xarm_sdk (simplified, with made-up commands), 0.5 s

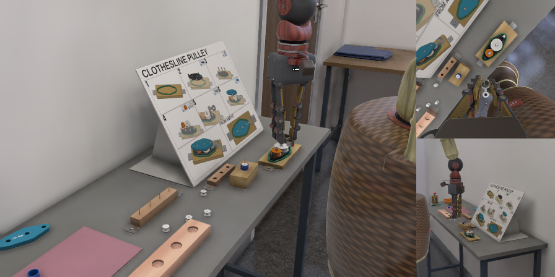R 344 48 893, -1 1 -100, -39 -92 -1, 23. Camera -269 751 1264, 73 -57 -39, -61 -79 0
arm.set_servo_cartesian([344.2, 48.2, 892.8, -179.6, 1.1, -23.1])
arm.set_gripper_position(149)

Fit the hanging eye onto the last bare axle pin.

arm.set_servo_cartesian([418.3, -54.7, 885.6, -180.5, 0.5, -59.8])
arm.set_gripper_position(111)
